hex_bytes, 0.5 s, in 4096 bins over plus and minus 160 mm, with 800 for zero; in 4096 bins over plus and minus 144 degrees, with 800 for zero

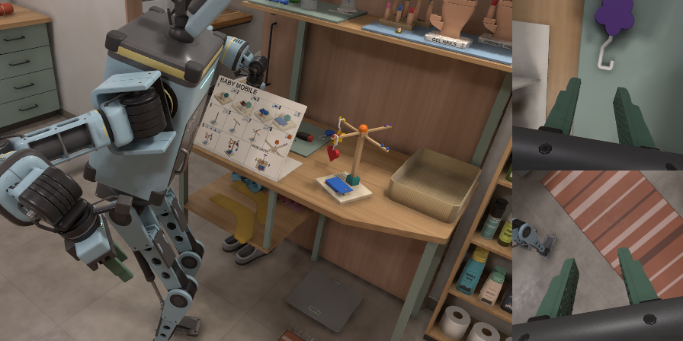R -202 615 616, 42 88 20, 43 0 -90, 42. L 26 792 1793, -16 97 16, 68 -1 74, 36. Base. Camera 900, 4 53 85, 100 -8 0

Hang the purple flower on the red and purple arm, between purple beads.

8008008008008008009DE8008008008027FF800ACE811917817
